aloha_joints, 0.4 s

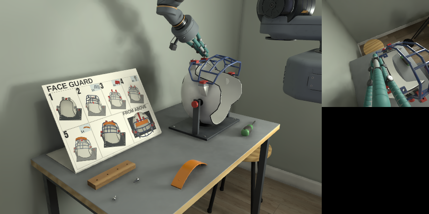R joints -8 21 60 65 -78 79 64, 639 -308 322, -14 -75 -65, -91 -16 38, 11. Torso joints 844. Camera -15 760 472, 62 -72 -31, -76 -65 0
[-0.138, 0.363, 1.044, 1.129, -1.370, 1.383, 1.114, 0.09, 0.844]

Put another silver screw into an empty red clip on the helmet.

[-0.141, 0.359, 1.045, 1.126, -1.364, 1.389, 1.110, 0.06, 0.844]
